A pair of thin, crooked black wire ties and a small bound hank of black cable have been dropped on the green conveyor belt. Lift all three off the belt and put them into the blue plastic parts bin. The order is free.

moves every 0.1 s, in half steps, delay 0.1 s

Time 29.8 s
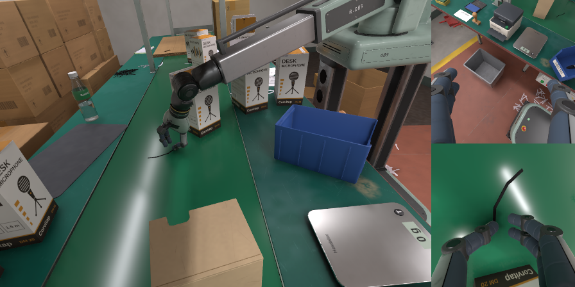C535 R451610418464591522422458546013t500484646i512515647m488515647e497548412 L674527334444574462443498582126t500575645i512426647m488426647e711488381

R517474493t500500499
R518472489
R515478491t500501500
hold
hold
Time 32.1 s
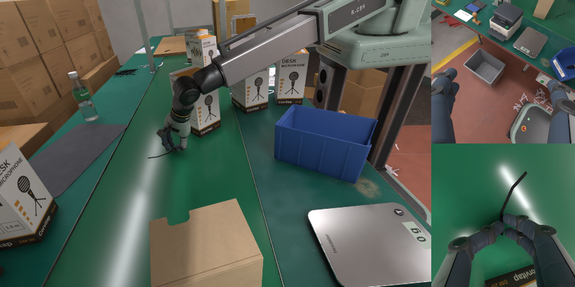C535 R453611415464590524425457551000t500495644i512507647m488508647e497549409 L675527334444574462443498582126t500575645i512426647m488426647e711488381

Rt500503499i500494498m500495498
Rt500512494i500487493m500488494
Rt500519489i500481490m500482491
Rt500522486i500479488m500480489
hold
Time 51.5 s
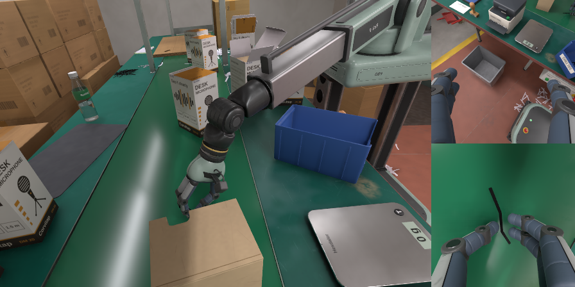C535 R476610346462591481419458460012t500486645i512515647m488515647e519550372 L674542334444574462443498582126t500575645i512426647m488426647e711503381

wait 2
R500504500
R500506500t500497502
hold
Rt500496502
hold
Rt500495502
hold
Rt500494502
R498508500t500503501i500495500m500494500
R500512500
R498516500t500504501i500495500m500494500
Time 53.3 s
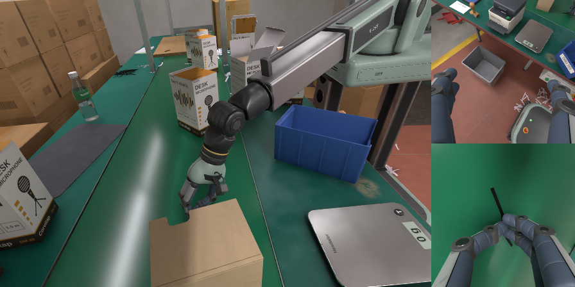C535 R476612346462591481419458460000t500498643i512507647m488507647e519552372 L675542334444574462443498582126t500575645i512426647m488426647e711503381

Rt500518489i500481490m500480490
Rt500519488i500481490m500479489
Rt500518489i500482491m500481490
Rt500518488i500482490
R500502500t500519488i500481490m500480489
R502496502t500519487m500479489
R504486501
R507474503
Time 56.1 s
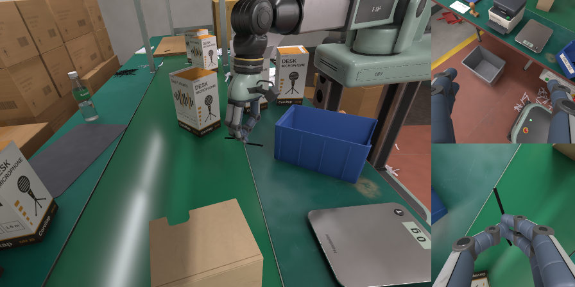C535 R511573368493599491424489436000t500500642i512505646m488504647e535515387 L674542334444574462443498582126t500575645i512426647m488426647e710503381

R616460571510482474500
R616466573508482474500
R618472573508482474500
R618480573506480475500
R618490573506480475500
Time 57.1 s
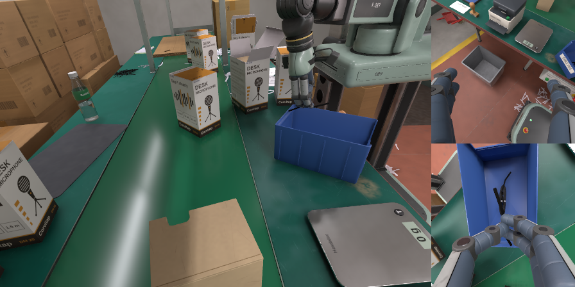C535 R557571397526597502443517420000t500500642i512505646m488504647e561513409 L674542334444574462443498582126t500575645i512426647m488426647e710503381

R534628508504498487500
R527622503503500491500
R522608500
R518584499
R512562500
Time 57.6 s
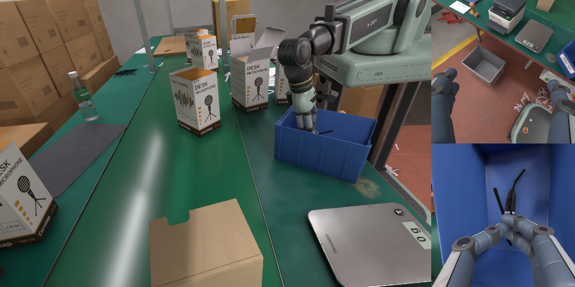C535 R563595398533594505445523420000t500500642i512505646m488504647e563533409 L674542334444574462443498582126t500575645i512426647m488426647e710503381

R508536501
hold
R502504500
hold
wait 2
Rt500518488
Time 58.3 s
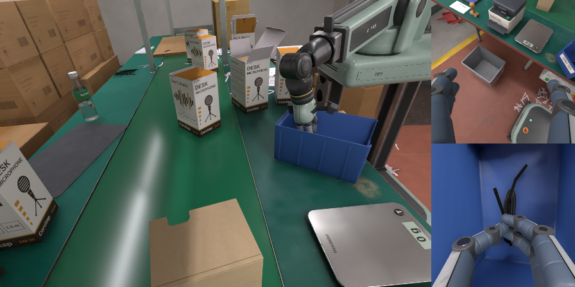C535 R565602398533594505445523420000t500500642i512505646m488504647e565539410 L674542334444574462443498582126t500575645i512426647m488426647e711503381

Rt500510493i500489493m500488492
Rt500492500i500504498m500504498
Rt500480503i500515500m500515500
Rt500479503i500516501m500516501
Rt500484503i500513502
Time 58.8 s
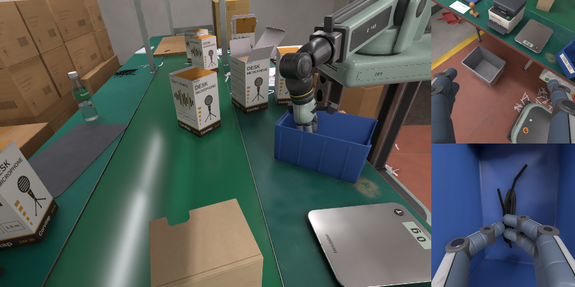C535 R565602398533594505445523420005t500489643i512511645m488511646e565539410 L674542334444574462443498582126t500575645i512426647m488426647e711503381

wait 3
Rm500501500
hold
hold
R500496500
R496476501
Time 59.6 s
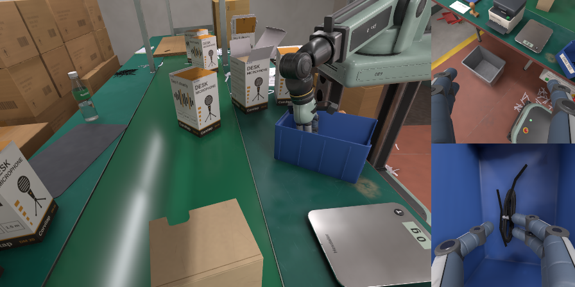C535 R565602398533594505445523420026t500478645i512521647m488521647e565539410 L674542334444574462443498582126t500575645i512426647m488426647e711503381

R492450501
R486418500
R482392499498500502500
R477370498497500507500
R473360497496502511500
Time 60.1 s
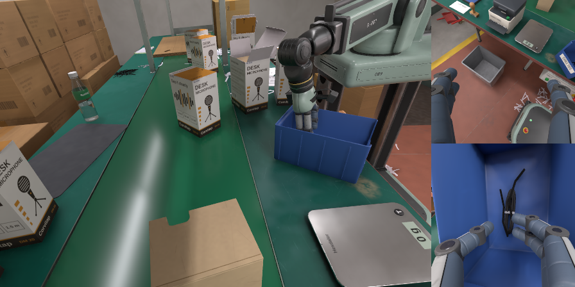C535 R562589398532595504445522419026t500478645i512521647m488521647e563527410 L674542334444574462443498582126t500575645i512426647m488426647e711503381

R461364495495508519500
R444378492494514525500
R421408489494522534500
R400438487494528538500
R385464483492532538500
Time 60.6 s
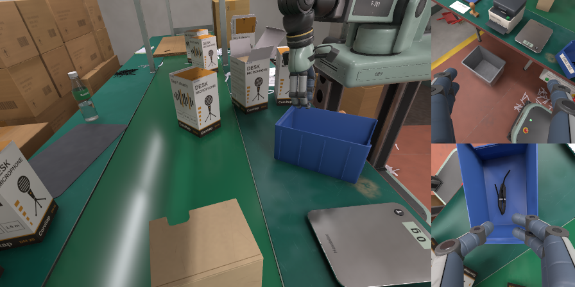C535 R551565397517599498436510424026t500478645i512521647m488521647e561508411 L674542334444574462443498582126t500575645i512426647m488426647e711503381

R377482483490532538500
R373492483486532539500
R374496485484532539500
R380498484484532537500
R387496483484530535500
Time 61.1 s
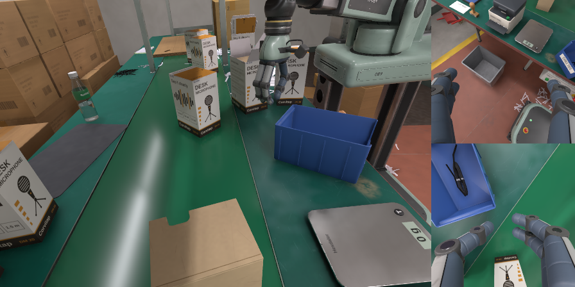C535 R528562393493599491422489438026t500478645i512521647m488521647e554506412 L674542334444574462443498582126t500575645i512426647m488426647e711503381

R404496484485526531500
R423494487486520525500
R452494492491512518500
R477494496495506509500
hold
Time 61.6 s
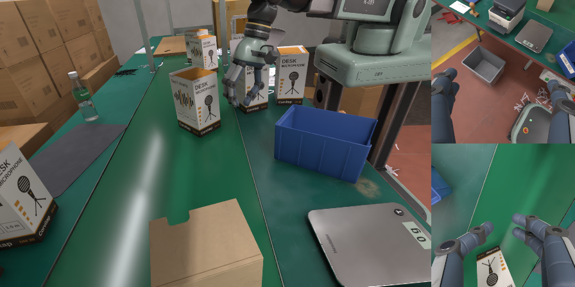C535 R509561390472595484417468454026t500478645i512521647m488521647e548507412 L674542334444574462443498582126t500575645i512426647m488426647e711503381

R500498500
hold
hold
hold
hold
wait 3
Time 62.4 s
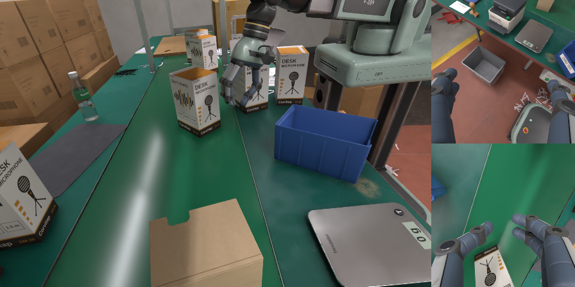C535 R508561390470594484417466455026t500478645i512521647m488521647e548507412 L674542334444574462443498582126t500575645i512426647m488426647e710503381

hold
hold
hold
hold
hold
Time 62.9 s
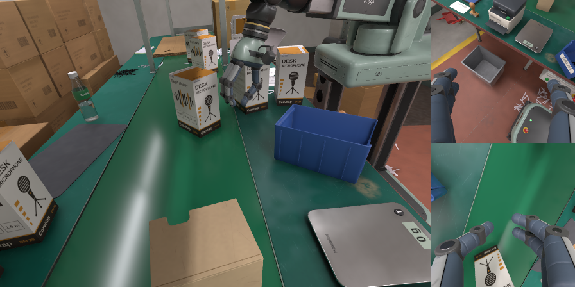C535 R508561390470594484417466455026t500478645i512521647m488521647e548507412 L674542334444574462443498582126t500575645i512426647m488426647e710503381

hold
hold
hold
hold
hold
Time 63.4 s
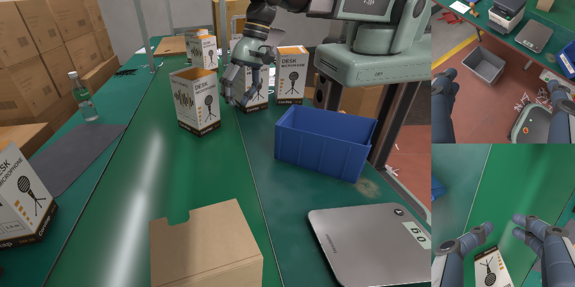C535 R508561390470594484417466455026t500478645i512521647m488521647e548507412 L674542334444574462443498582126t500575645i512426647m488426647e710503381

done
